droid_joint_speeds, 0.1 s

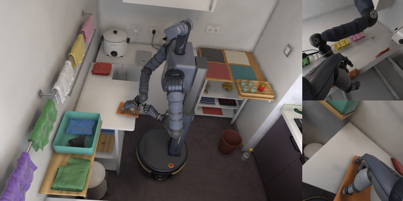R joints 32 3 -88 97 -5 -96 91, 362 96 23, 1 0 -100, 100 -7 1, 61, tips 15 -5 125, 15 98 125, 6 43 74, -10 40 66, -22 39 59. L joints -11 25 -77 80 -127 -73 135, 242 10 -1, 83 -37 -41, -38 17 -91, 34, tips 15 -13 124, 15 -80 125, 7 -44 74, -10 -40 66, -22 -39 60. Torso joints 848. Base. Camera 253 1202 1370, -4 -69 -73, -99 -5 9

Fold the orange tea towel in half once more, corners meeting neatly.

[-0.01, -0.01, -0.01, -0.06, -0.02, 0.05, 0.01, 0.37, 0.000, 0.000, 0.000, 0.000, 0.000, 0.000, 0.000, 0.000, 0.000, 0.000, 0.000, 0.000, 0.000, 0.000, 0.000, 0.00, 0.00, 0.00, 0.00, 0.00, 0.00, 0.00, 0.64, 0.000, 0.000, 0.000, 0.000, 0.000, 0.000, 0.000, 0.000, 0.000, 0.000, 0.000, 0.000, 0.000, 0.000, 0.000, 0.000, 0.000, 0.000, 0.00]
